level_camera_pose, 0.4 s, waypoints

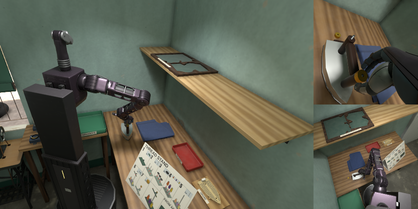R -172 908 1158, 0 100 0, 47 0 88, 32, tips 13 17 105, 20 61 105, 6 61 106, -8 34 55, -18 33 50. Base. Camera 1048, 4 51 86, 100 -8 0
R457727539500600500547500588032t500500500i500500500m500500500r500500500l500500500 B500500500

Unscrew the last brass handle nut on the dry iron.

R457727539500600500547500588019t500505499i500492500m500494499
